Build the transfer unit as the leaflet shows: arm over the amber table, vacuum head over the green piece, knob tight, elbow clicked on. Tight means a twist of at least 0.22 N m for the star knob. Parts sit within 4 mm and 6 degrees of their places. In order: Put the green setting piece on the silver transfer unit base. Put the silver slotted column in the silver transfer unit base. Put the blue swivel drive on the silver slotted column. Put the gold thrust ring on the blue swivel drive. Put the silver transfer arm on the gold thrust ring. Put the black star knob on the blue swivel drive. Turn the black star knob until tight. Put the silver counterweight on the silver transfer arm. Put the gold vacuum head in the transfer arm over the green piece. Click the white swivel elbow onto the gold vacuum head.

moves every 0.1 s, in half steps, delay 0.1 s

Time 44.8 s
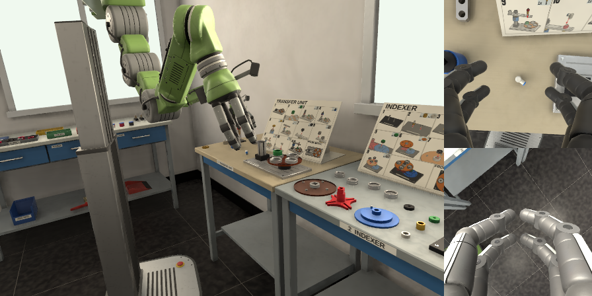C515 R508534399533593486485490402004t518490647i518510647m482510647r482490647e452518462 L522573631533592519552499415078t518547647i518453646m482453646r482546646e425527608

L459512602483492527500
L459516602483494527500
Re500498500 L460522600483494527500e546478559
L463530592483494525500
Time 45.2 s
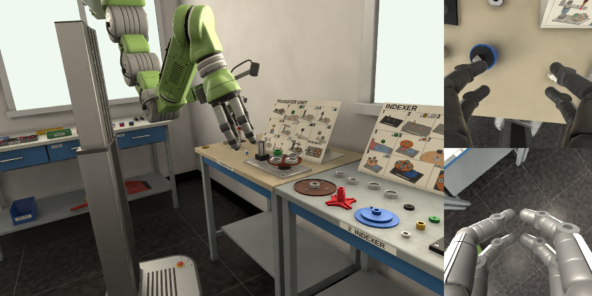C515 R508534399533593486485490402004t518490647i518510647m482510647r482490647e452518462 L514576652514599509556499417078t518547647i518453646m482453646r482546646e434522618

L473536568487496518500
L483538539494498510500
L491528515
L495512504
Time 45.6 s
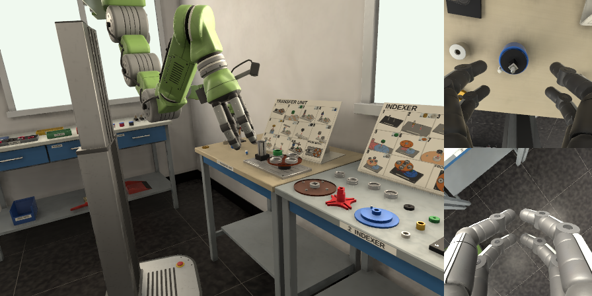C515 R508534400533593485485490402004t518490647i518510647m482510647r482490647e452518462 L508584666500600499559500419078t518547647i518453646m482453646r482546646e441518628

hold
L497500501500500500500
hold
L499500502
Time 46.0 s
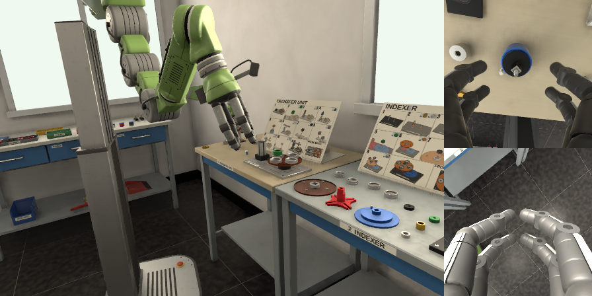C515 R508534399533593486485490402004t518490647i518510647m482510647r482490647e452518462 L508585666500600500559500419078t518547647i518453646m482453646r482546646e441518628

L499512502500498500500
L497532501500496500500
L495548501
L496554502501496498500
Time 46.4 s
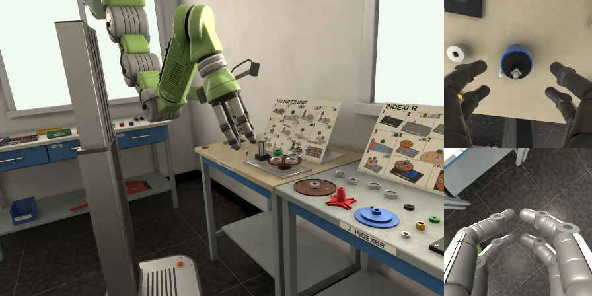C515 R508534400533593485485490402004t518490647i518510647m482510647r482490647e452518462 L508588666499600499560500420078t518547647i518453646m482453646r482546646e442519628

L498552503
L497548501
L497536501
L497526501
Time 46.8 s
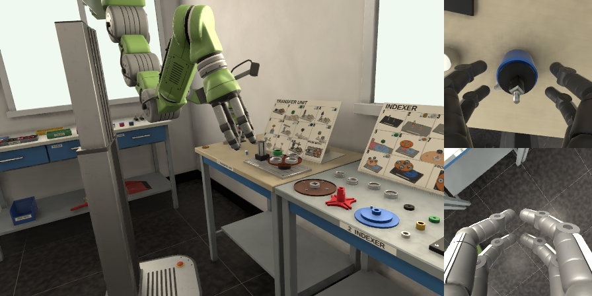C515 R508534399533593485485490402004t518490647i518510647m482510647r482490647e452518462 L508599667500600500561500421078t518547647i518453646m482453646r482546646e443520629

L499514502
L497506501
hold
hold
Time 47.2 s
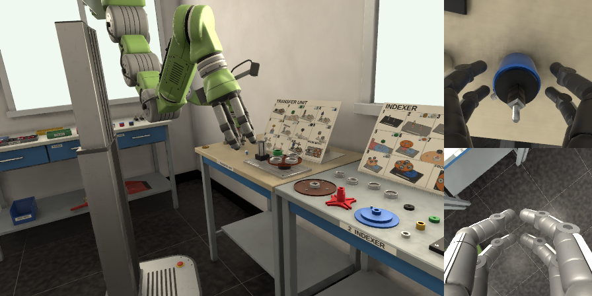C515 R508534399533593485485490402004t518490647i518510647m482510647r482490647e452518462 L508603667500600500561500421078t518547647i518453646m482453646r482546646e443520629

L497478501
L497458501
L497442501
L497440501
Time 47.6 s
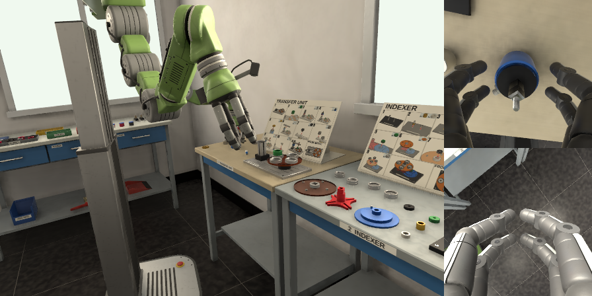C515 R508534400533593485485490402004t518490647i518510647m482510647r482490647e452518462 L508597667500600500561500421078t518547647i518453646m482453646r482546646e441520628

L497448501
L497462501
L499480502
hold
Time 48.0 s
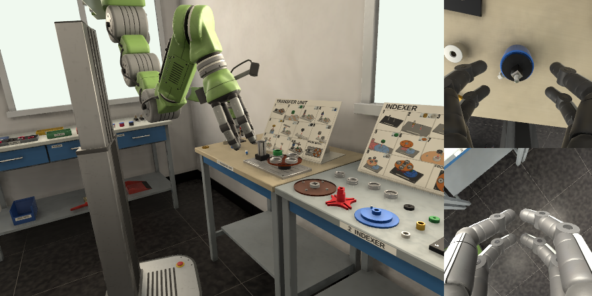C515 R508534399533593485485490402004t518490647i518510647m482510647r482490647e452518462 L507588666500600500561500421078t518547647i518453646m482453646r482546646e441519628

hold
L496500502
hold
hold
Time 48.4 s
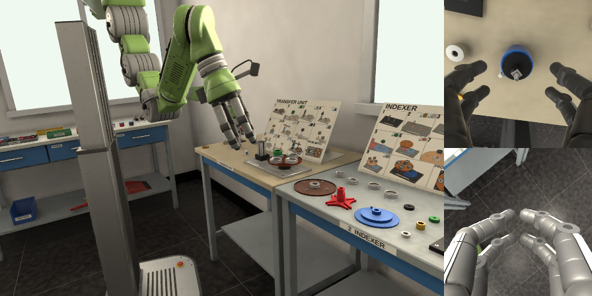C515 R508534400533593485485490402004t518490647i518510647m482510647r482490647e452518462 L508587667500600500561500421078t518547647i518453646m482453646r482546646e441518628

hold
L497500501
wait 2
L498474503
L498450503500506500500
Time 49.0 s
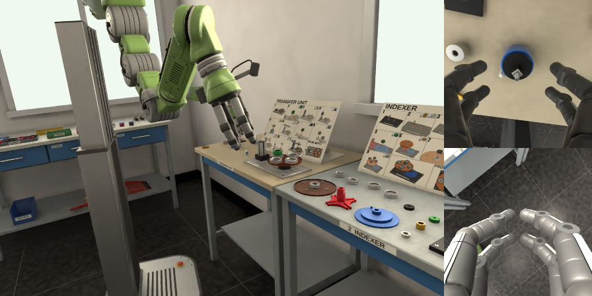C515 R508534399533593485485490402004t518490647i518510647m482510647r482490647e452518462 L508586667500600500561500421078t518547647i518453646m482453646r482546646e441518628

L501452503500528500500
L499472502500554500500
L499482502500568500500
L498484503500570500500
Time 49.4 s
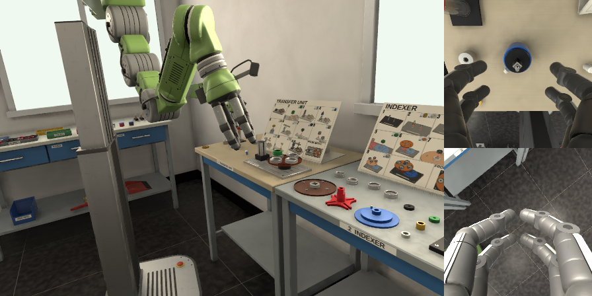C515 R508534399533593485485490402004t518490647i518510647m482510647r482490647e452518462 L508579667500600500539500408078t518547647i518453646m482453646r482546646e441517628

Re502498501 L498484503499570502500e505504503
L501484503499572502500
L499484502500572500500
L499484502498572499500
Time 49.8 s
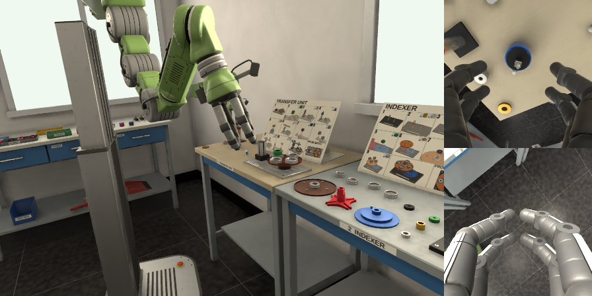C515 R508534400533593485485490402004t518490647i518510647m482510647r482490647e452518462 L508576667500600500489500401078t518547647i518453646m482453646r482546646e442518628

L496484502498570499500
L498482503500570500500
L497486501500566500500
L499484502500558500500
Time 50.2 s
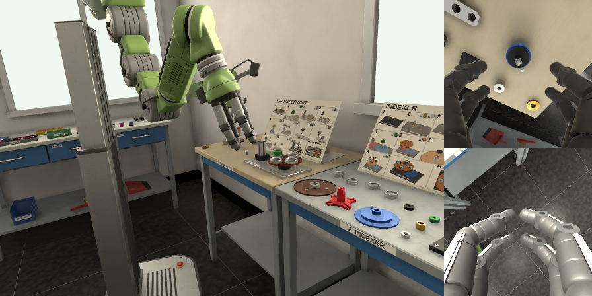C515 R508534399533593485485490402004t518490647i518510647m482510647r482490647e452518462 L508573668500600500443500418078t518547647i518453646m482453646r482546646e442518629

L498480503499540502500
L500474504500520500500
L499482502500508500500
hold
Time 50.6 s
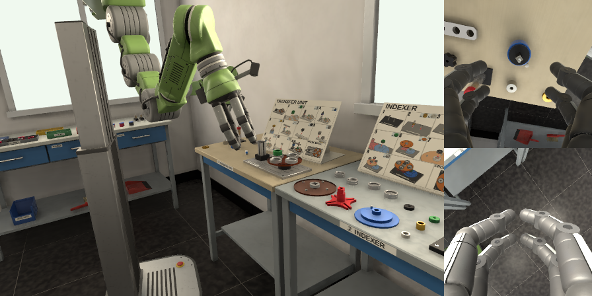C515 R508534399533593485485490402004t518490647i518510647m482510647r482490647e452518462 L509569668500600500424500435078t518547647i518453646m482453646r482546646e442517629

hold
hold
R497502501e502498501 L497504501e503508502
R497514501e501518498 L497516501e503520502
R496532502e501538498 L499532502e503536502
